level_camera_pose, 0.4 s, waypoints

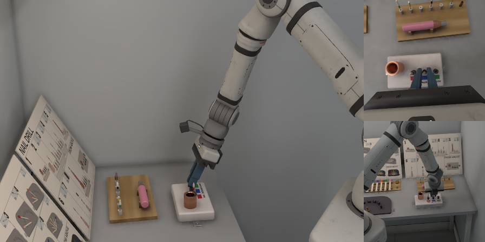R 31 659 1235, -39 92 -6, -15 0 99, 12. Camera 724, 0 36 93, 100 0 0
R508665559461592494485500599012

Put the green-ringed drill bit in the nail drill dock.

R508663559461592494485500599017
